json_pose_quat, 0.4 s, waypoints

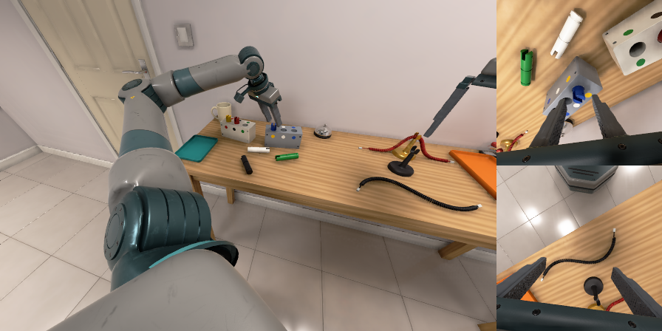R 713 45 220, 0 0 -100, 0 100 0, 128. L 572 550 120, 50 2 -87, -5 100 0, 50. Camera 103 72 434, 44 62 -65, 82 -58 0
{"right": {"position": [0.713, 0.045, 0.220], "rotation": [0.001, 0.000, -1.000, 0.001], "gripper": 0.128}, "left": {"position": [0.572, 0.550, 0.120], "rotation": [0.259, -0.022, 0.966, 0.006], "gripper": 0.050}}

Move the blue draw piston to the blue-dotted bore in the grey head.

{"right": {"rotation": [0.001, 0.000, -1.000, 0.000]}, "left": {"position": [0.572, 0.550, 0.099], "rotation": [0.257, -0.022, 0.966, 0.005]}}
